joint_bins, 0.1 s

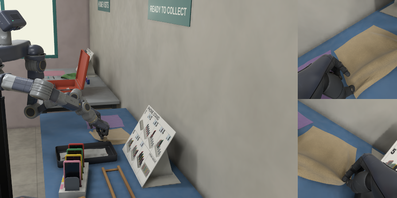R joints 5 84 -121 67 68 -25 56, 558 84 47, -7 15 -99, 86 51 1, 0, tips 5 46 122, 18 47 124, 6 45 65, -10 42 58, -22 41 53. L joints 83 -4 -76 111 -10 -73 26, 452 242 43, 8 -16 -98, -86 -52 2, 13, tips 15 -27 124, 16 -67 126, 6 -44 72, -10 -41 63, -21 -39 58. Torso joints 606. Base. Camera 1176 -1644 820, -19 94 -28, 98 21 4

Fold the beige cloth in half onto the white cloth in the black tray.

128 128 128 128 128 128 128 0 128 128 128 128 128 128 128 128 128 128 128 128 128 128 128 127 123 130 128 123 130 128 76 128 128 128 128 128 128 128 128 129 128 128 128 128 128 128 128 128 128 128
